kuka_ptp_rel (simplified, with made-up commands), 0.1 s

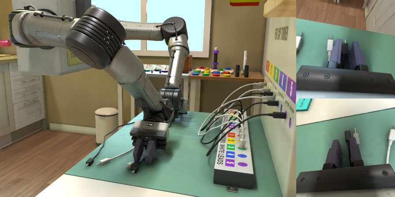R joints 89 35 -131 107 64 -113 -9, 439 -350 24, -2 -89 -45, -100 2 0, 19. L joints 93 -1 -136 92 91 -107 -1, 449 135 22, 3 89 -45, 100 -3 0, 19. Torso joints 383. Base. Camera 628 -980 323, -26 94 -22, 96 27 1

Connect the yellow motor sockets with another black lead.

R: PTP_REL {A1 0.11, A2 0.30, A3 -0.12, A4 0.15, A5 -0.19, A6 0.08, A7 -0.12}
R: GRIP(22.3)
L: GRIP(19.3)
